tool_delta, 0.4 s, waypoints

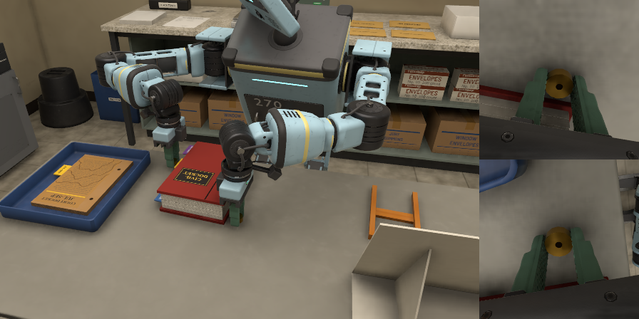R -200 616 978, 0 100 0, 30 0 95, 25. L -9 617 724, 0 100 0, -30 0 -95, 26. Base. Camera 632, 0 53 85, 100 1 0

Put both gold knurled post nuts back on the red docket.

R500500463500500500475 L500500459500500499475 B500500500
